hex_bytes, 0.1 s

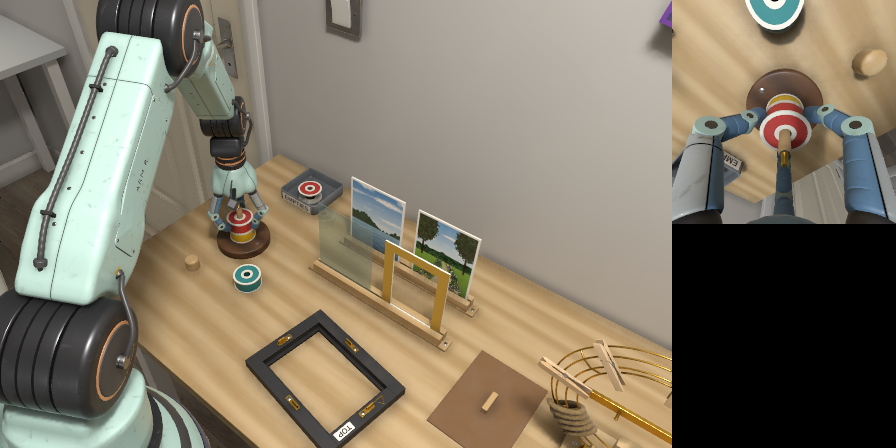R -207 778 867, 1 100 0, -92 1 40, 48, tips 0 -31 146, 28 16 146, -28 16 146. Base. Camera 841, 0 67 74, 100 1 0

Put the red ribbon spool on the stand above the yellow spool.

8008007FB800800809A728007D780683081F8077D2814807800800800
